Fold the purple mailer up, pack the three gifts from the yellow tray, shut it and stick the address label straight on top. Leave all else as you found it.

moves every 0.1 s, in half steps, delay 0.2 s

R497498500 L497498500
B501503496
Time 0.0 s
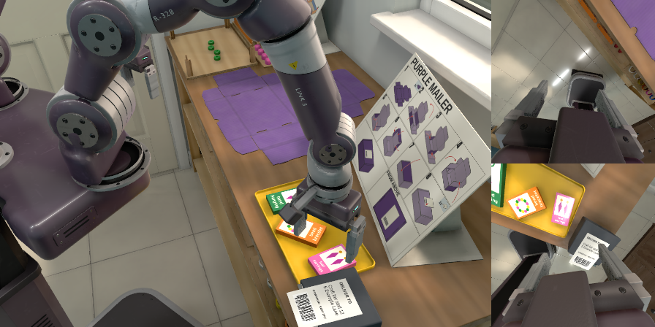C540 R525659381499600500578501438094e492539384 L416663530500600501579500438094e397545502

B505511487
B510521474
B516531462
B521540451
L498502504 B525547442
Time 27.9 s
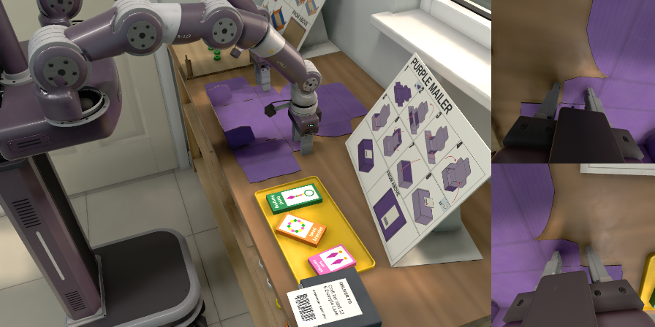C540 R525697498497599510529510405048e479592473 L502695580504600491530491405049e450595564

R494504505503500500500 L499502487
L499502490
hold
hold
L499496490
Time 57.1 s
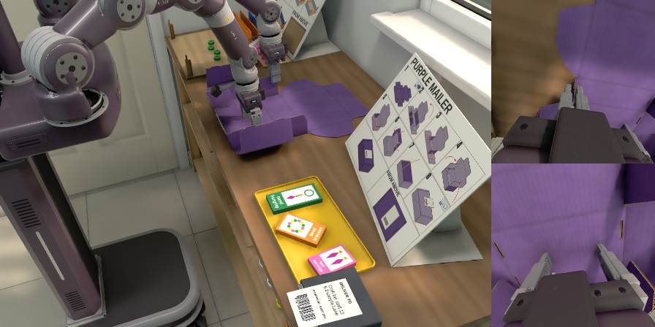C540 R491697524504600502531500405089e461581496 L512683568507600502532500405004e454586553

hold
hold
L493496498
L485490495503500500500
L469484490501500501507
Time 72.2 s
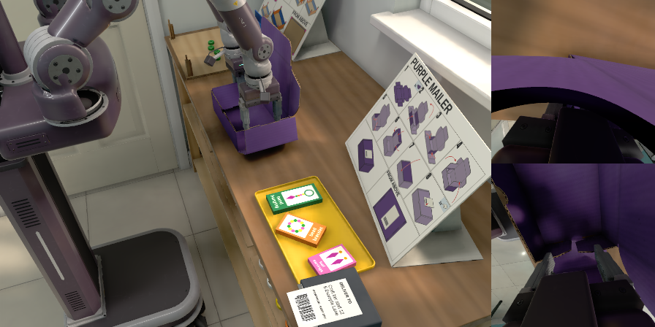C540 R499680503500600501595499532079e467564481 L486688556507600495535493406033e449570550

L503514506519500458500
L504516507517498468500
L507508507515498478497
L504504507512498489500
L503502506506498497490
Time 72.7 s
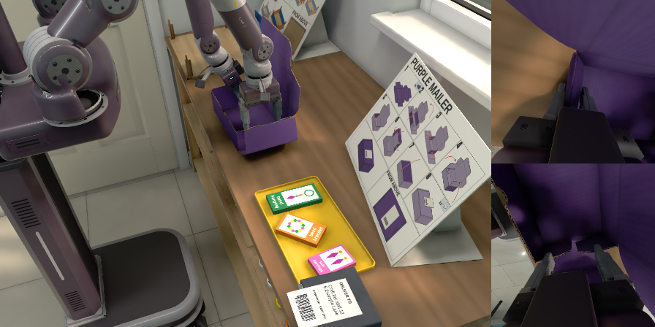C540 R499680503500600501595499532079e467564481 L487692556540591512534497406031e449572546

L500502511501500499490
L497500514500500500490
L497498514501498501490
L497498511503498500492
hold
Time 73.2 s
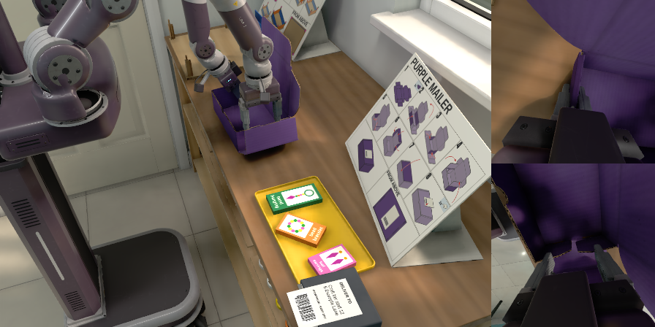C540 R499680502500600501595499531079e467564481 L487692558545588515534499406016e449573546

hold
hold
L499500501500500500500
hold
hold
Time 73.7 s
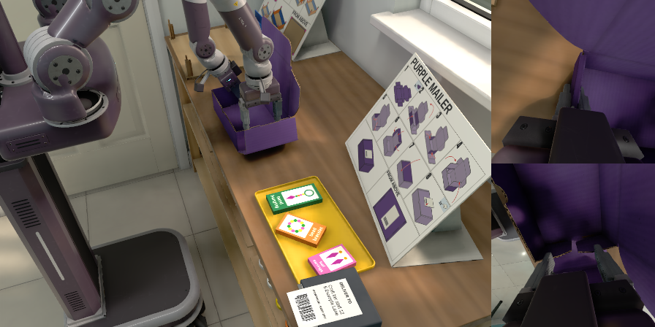C540 R499680502500600501595499531079e467564481 L487692558545588516535500406013e449573547

hold
hold
L500500500500500500500
hold
hold
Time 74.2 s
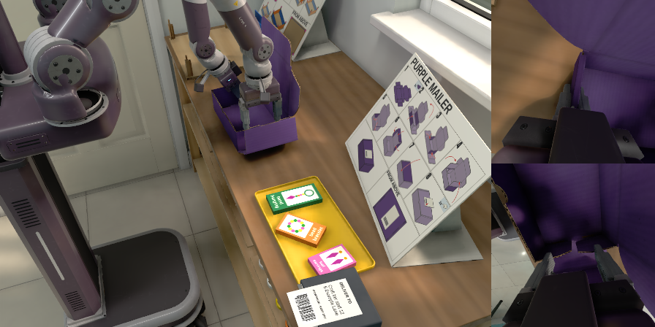C540 R499680502500600501595499532079e467564481 L487692558545588516534500406013e449573546

hold
L500496503
L500496506501498499500
L501498507503498492500
L504502507506498483500
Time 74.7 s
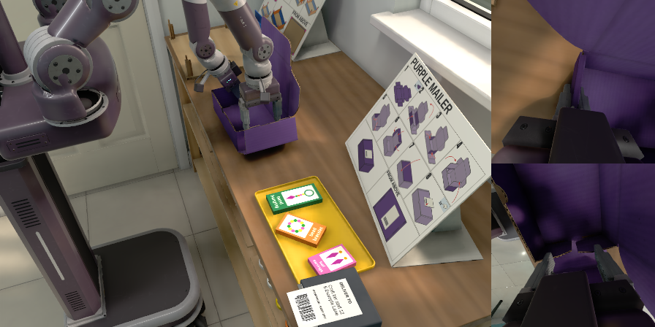C540 R499680502500600501595499532079e467564481 L487692559545588516534500406013e449573546

L504510507506498483500
L503520506505500490509
L501524504
L500526506
L500524506
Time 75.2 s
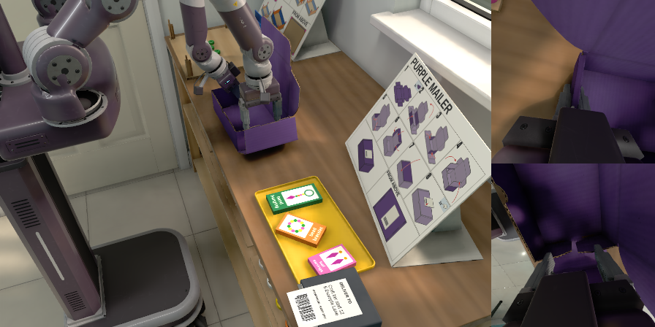C540 R499680502500600501595499532079e467564481 L488692559550584518534500406013e449575546

hold
hold
L500520503502500496500
hold
hold
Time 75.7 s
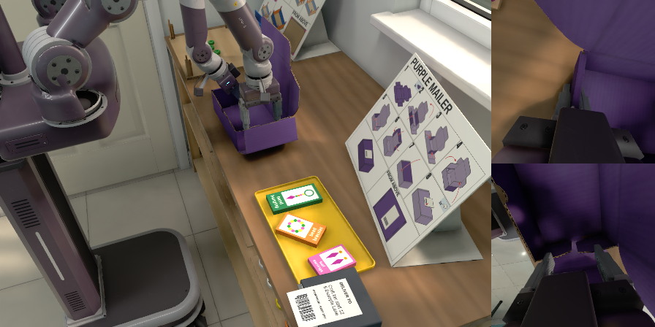C540 R499680502500600501595499531079e467564481 L488693559550584519535500406014e449576546

R492518500 L500516503
R490512501499500501497 L500512503503500497492
R490496501500506500500 L500508503
R489474500500516500488 L500504503502500496504
R490448493500534500500 L500502503
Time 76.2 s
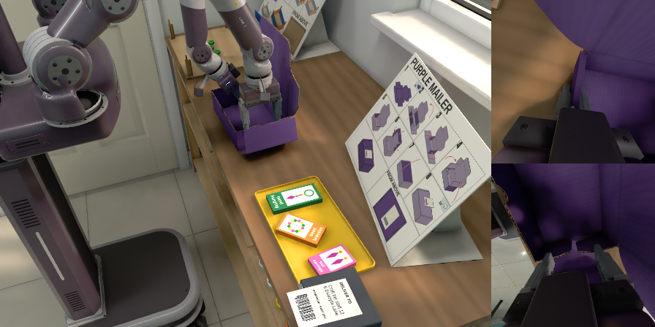C540 R498680502500600500595500532076e467564482 L488693559550585519535500406013e449576546

R492436483500552500494 L501500501
R495444474500566500500
R500460470501574501504
R507476469503578503500
R515488469503578503500
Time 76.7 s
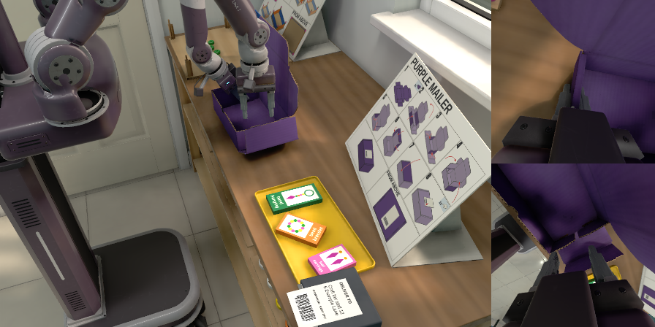C540 R497669499500600500600500494058e463554478 L488693559551584519535500406013e449576546

R520494471504576504500
R524496476504576504500
R530498483504574504500
R534500490504568504500
R527500494503550503500
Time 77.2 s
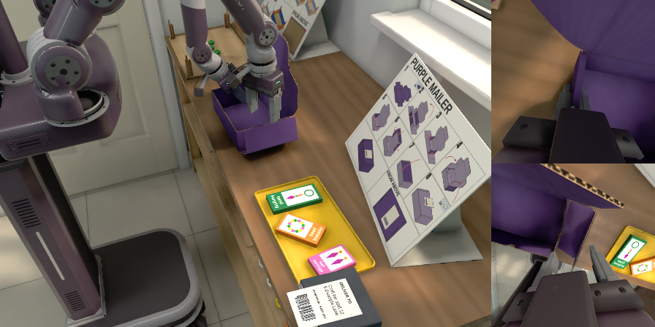C540 R501665492498600504570504428062e465551471 L488693559550584519535500406013e449576546

R517500495501532501500
R509500498500516500500
R501500499
R499498501500500500500
hold
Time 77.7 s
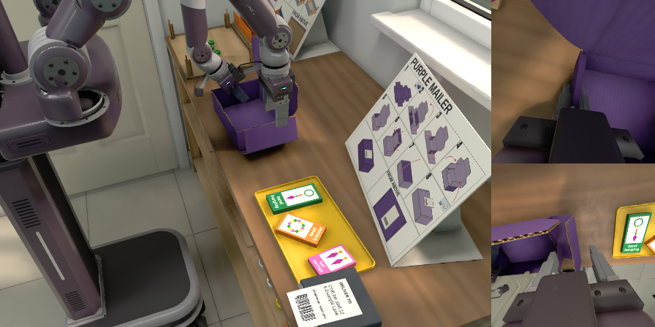C540 R508665490497600507534507406062e468554469 L488693559550584519535500406013e449576546

R499500499
hold
R493506495
R487516495501500499497
R486546497503500500500
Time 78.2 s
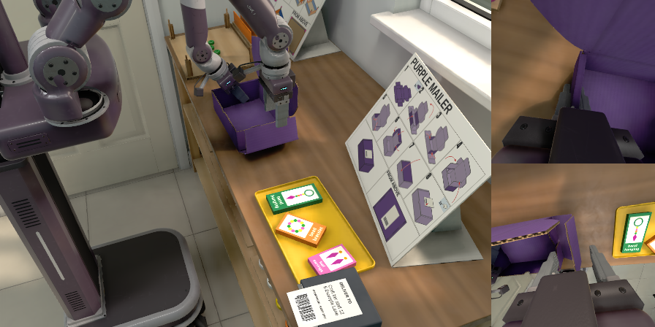C540 R508665490497600507534507406062e468554469 L488693559550584519535500406013e449576546

R487574501504500502497
R490586507506500500500
R491582514507498502500
R489560518
R488534522506500500500
